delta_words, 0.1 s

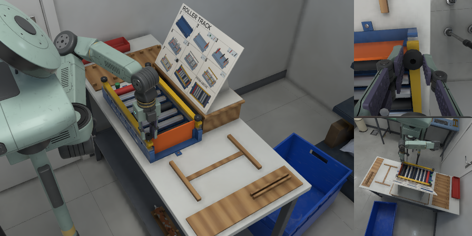R -93 936 913, 0 100 0, -89 0 -45, 27. Base. Camera 1076, 1 68 73, 100 -1 0

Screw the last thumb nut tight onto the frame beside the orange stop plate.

R down 6 close 11 B500500500
